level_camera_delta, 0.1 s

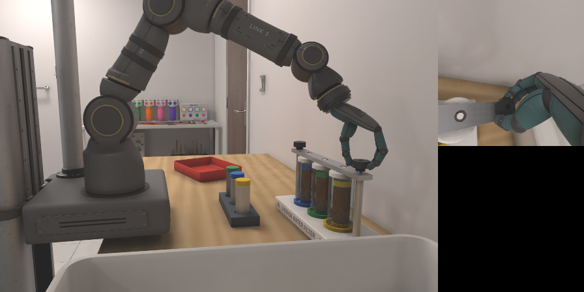R 270 139 668, -1 100 1, 83 1 -55, 27, tips 13 20 104, 20 60 105, 5 59 105. Base. Camera 328, 0 16 99, 100 0 0

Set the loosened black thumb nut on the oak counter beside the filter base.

R501500500500446500485t501514497i499492498m499493498 B500500500
